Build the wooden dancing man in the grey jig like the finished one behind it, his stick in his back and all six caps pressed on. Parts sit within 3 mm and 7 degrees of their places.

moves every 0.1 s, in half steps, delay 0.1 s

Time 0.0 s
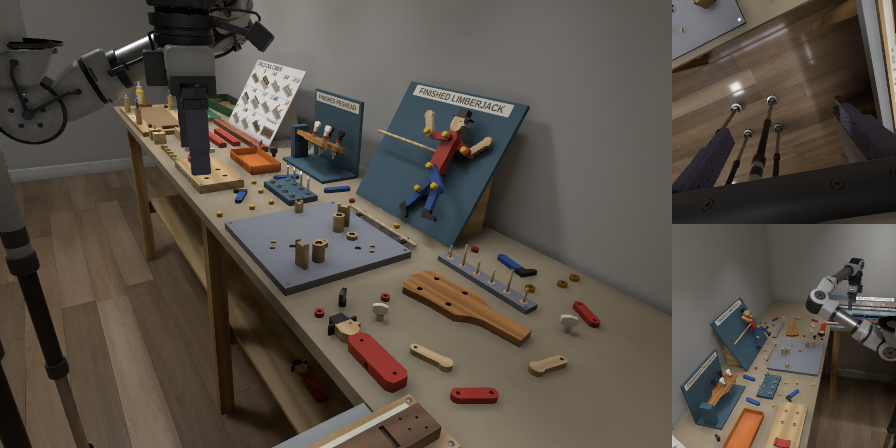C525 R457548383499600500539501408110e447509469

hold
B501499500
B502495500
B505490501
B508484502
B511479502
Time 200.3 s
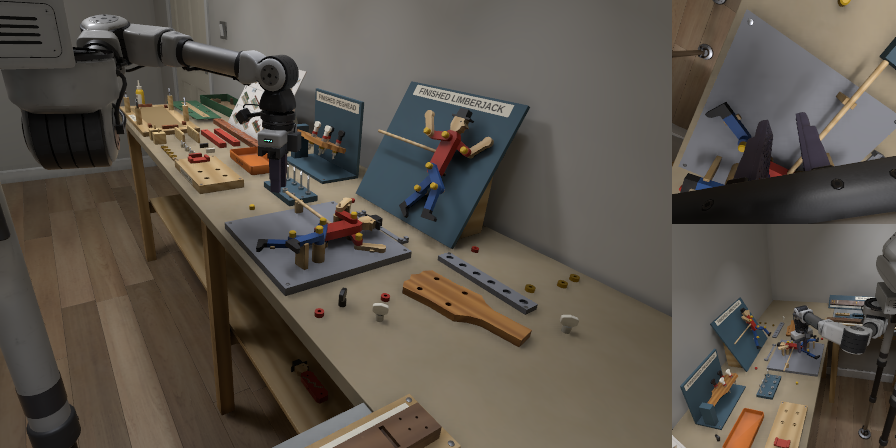C525 R469590472500600499521501598026e381523489

R429520609
R433540601
R448566579
R465582551
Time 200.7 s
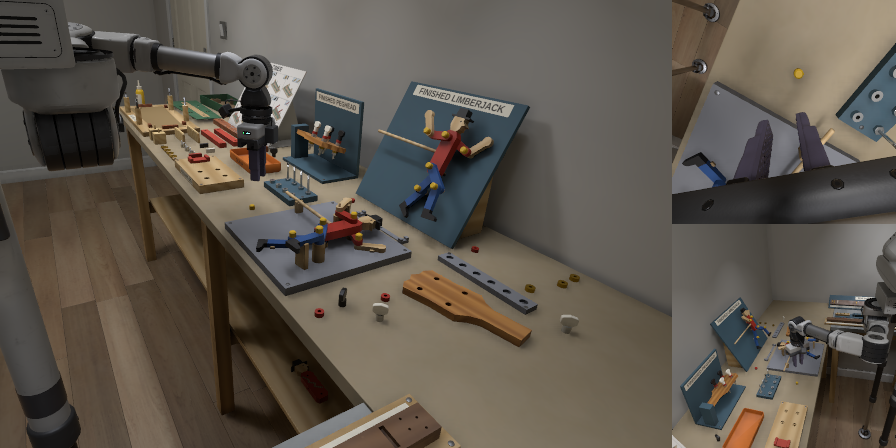C525 R455593494500600499521501598026e366528484

R484572525
R495548508e499530504
R501522502
R502508499
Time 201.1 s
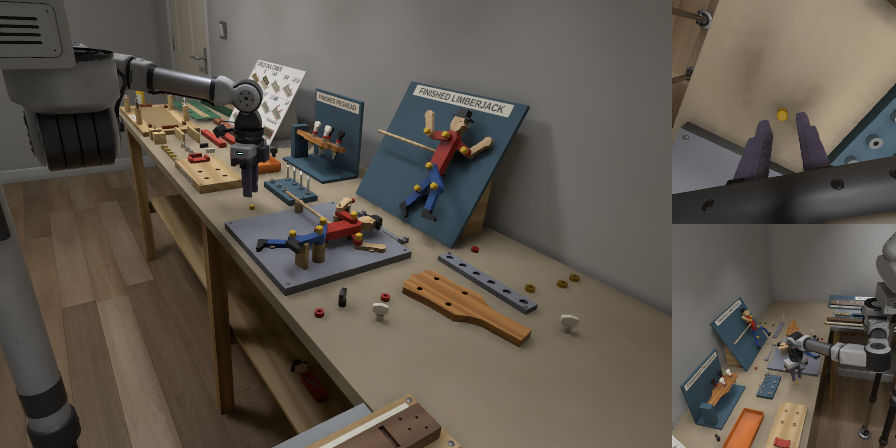C525 R451608501500600499521501598026e363536485

R500502500
hold
hold
R499514498
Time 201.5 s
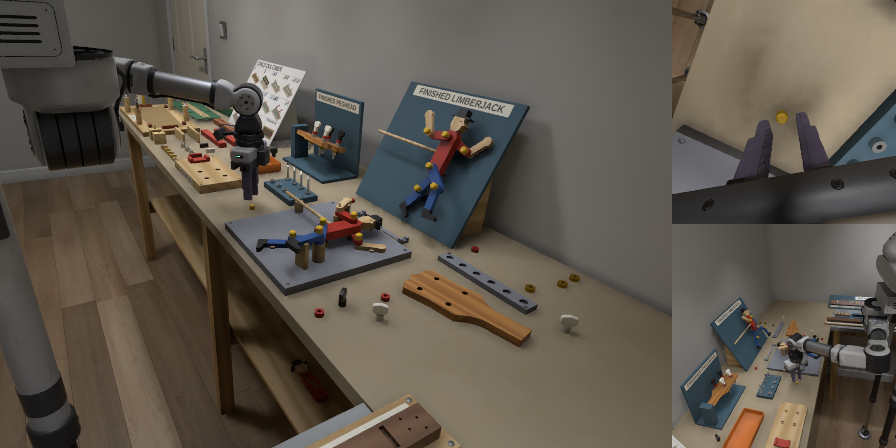C525 R451608501500600500521500598026e363536485

R500528494
R500538494
R499532498500502500500
R500520500
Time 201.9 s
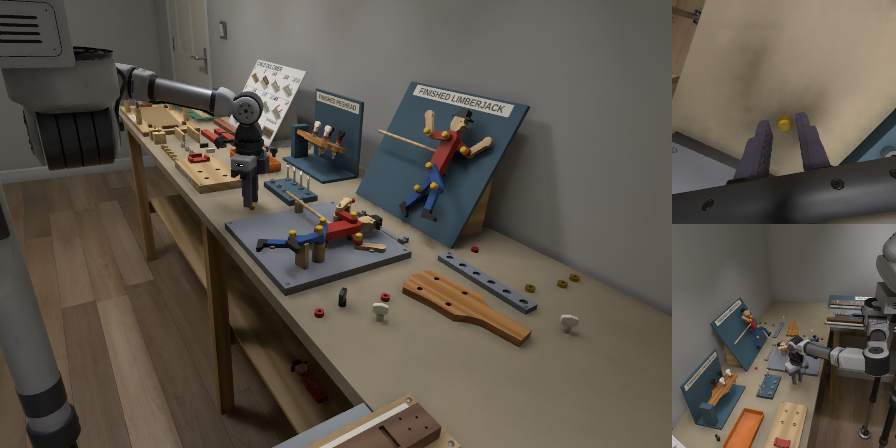C525 R450614500500600500521500598026e363538485

R500508500
hold
R500500500500500500474
hold
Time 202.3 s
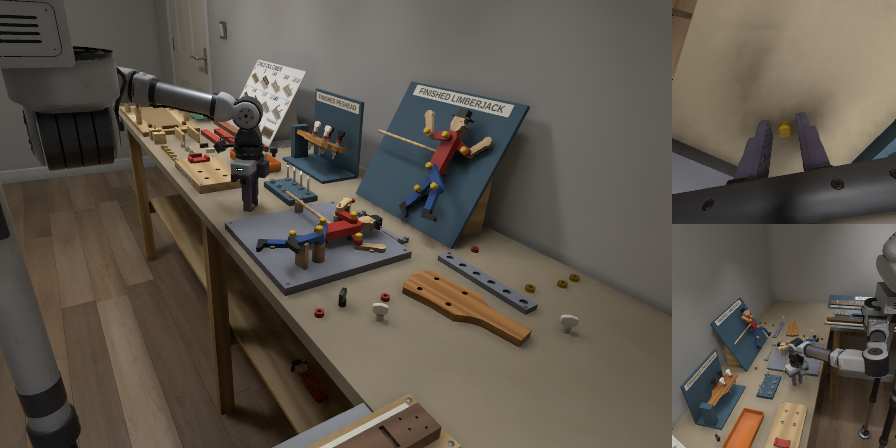C525 R450615500500600500521501598026e363539485

hold
hold
hold
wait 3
R500486500
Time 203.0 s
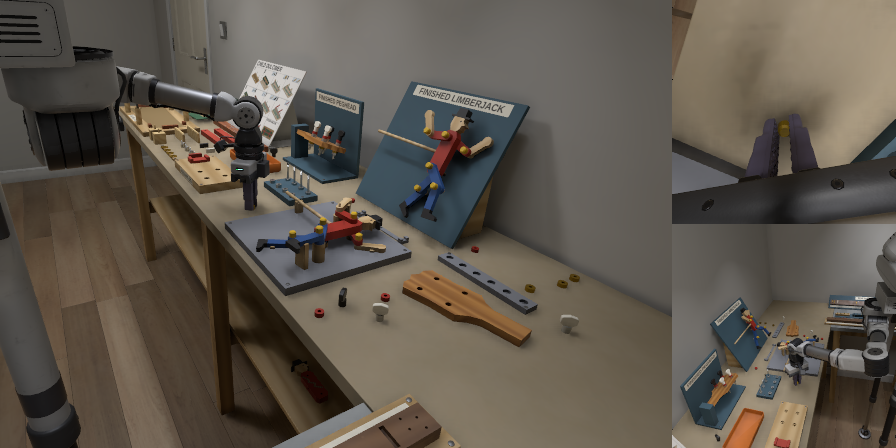C525 R451615500500600500521501598013e363539485

R500468500
R505438496
R516414490
R539402477
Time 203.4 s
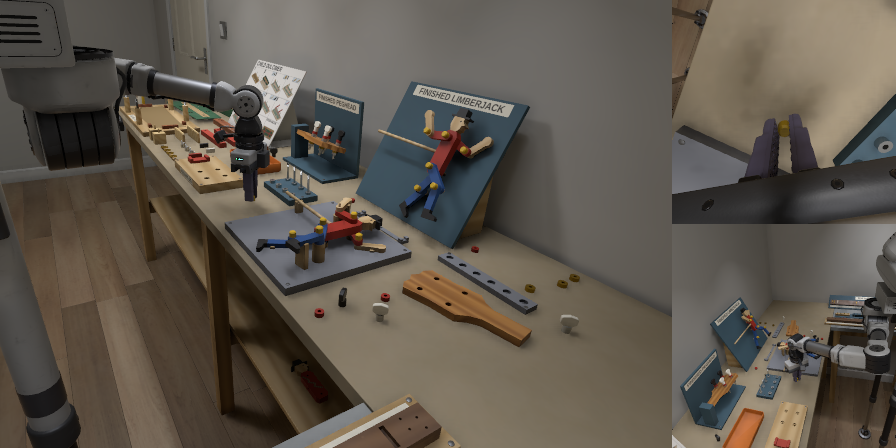C525 R451607499500600500521500598013e363536485

R563406462
R587432447
R601460439
R610484434
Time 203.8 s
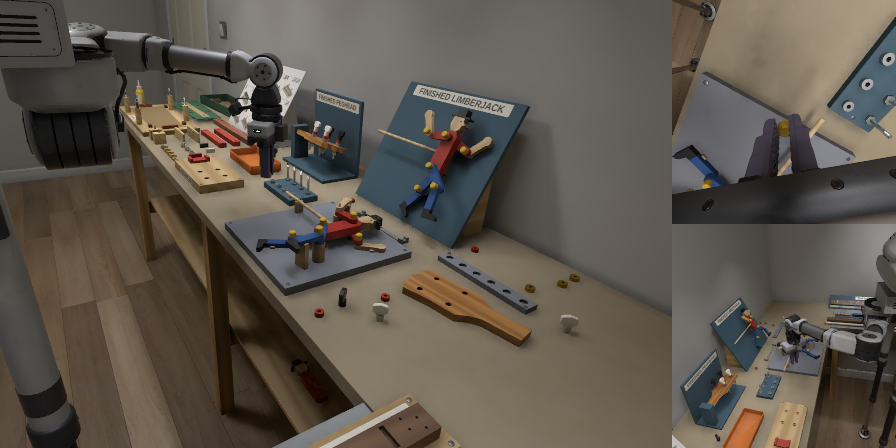C525 R464590491499600500521500598013e372526487

R612494433
R613500431499498498500
R611502432
R603504437
